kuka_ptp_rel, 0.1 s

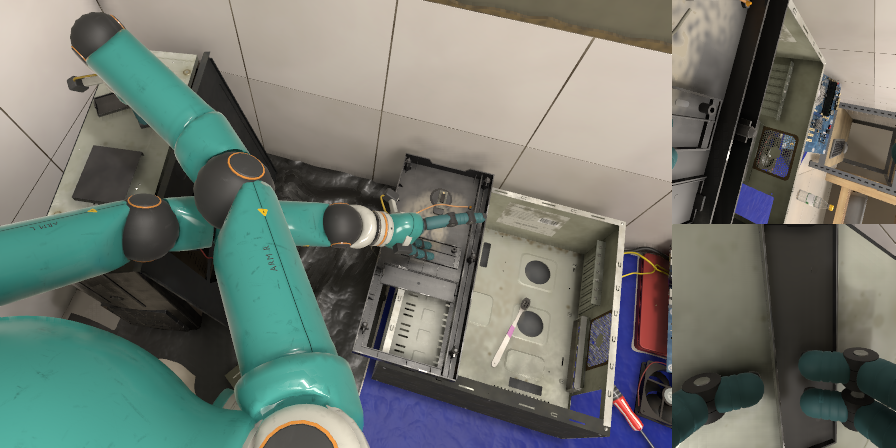R joints 126 -3 -53 38 49 -76 26, 654 258 429, 26 23 -94, 75 56 35, 18, tips 0 -19 129, 12 16 130, -12 16 131. L joints 104 0 -71 41 -138 11 12, 614 -343 304, 37 -80 -47, 20 -42 88, 126, tips 0 75 145, 12 -74 146, -12 -74 146. Torso joints 17. Camera 205 -245 1163, 39 12 -91, 29 -96 0

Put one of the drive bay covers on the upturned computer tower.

R: PTP_REL {A1 0.93, A2 0.54, A3 0.69, A4 1.13, A5 0.29, A6 -1.58, A7 0.26}
R: GRIP(14.5)
R: SET_index({index_x 0.0, index_y -1.8, index_z -0.7})
R: SET_middle({middle_x 0.0, middle_y -1.4, middle_z -0.3})
L: PTP_REL {A1 -0.02, A2 0.00, A3 0.04, A4 0.03, A5 -0.06, A6 0.03, A7 0.01}
